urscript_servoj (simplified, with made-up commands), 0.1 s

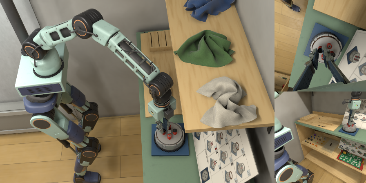R joints 27 53 -18 66 16 64 12, 535 -376 963, 0 0 -100, 85 53 0, 15. Torso joints 397. Base. Camera 476 -1106 2109, -2 63 -77, 99 -8 -9
servoj([0.4692, 0.9165, -0.3222, 1.1459, 0.2839, 1.1234, 0.2151])
rq_move(228)
set_torso([0.397])
set_base([0.000, 0.000, 0.0000])

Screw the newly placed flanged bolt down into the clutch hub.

servoj([0.5307, 0.9056, -0.2080, 1.1422, 0.1870, 1.1160, -0.2498])
rq_move(227)
